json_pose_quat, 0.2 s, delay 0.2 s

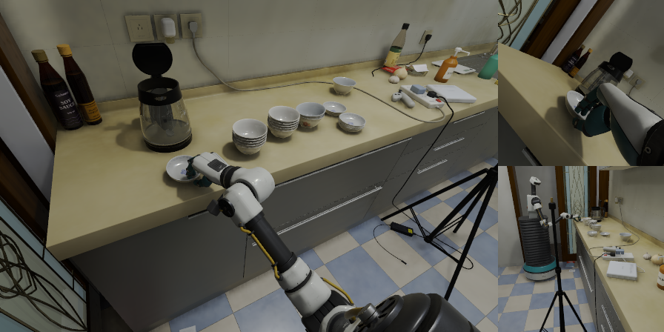R 582 -261 890, 59 15 -80, 77 20 60, 9, tips 16 33 124, 21 56 126, 4 59 125, -13 56 122, -28 58 109. Base. Head -38 37. Camera 104 -57 1384, 57 -49 -66, -61 -79 5
{"arm": {"position": [0.582, -0.261, 0.890], "rotation": [0.196, 0.582, 0.748, 0.251], "gripper": 0.009, "thumb": [0.016, 0.033, 0.124], "index": [0.021, 0.056, 0.126], "middle": [0.004, 0.059, 0.125], "ring": [-0.013, 0.056, 0.122], "little": [-0.028, 0.058, 0.109]}, "base": [0.000, 0.000, 0.000], "head": [-0.661, 0.644]}

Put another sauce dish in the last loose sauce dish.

{"arm": {"position": [0.582, -0.261, 0.889], "rotation": [0.195, 0.583, 0.748, 0.251], "gripper": 0.000, "thumb": [0.015, 0.038, 0.124], "index": [0.021, 0.053, 0.125], "middle": [0.004, 0.052, 0.125], "ring": [-0.013, 0.057, 0.122], "little": [-0.028, 0.053, 0.109]}}
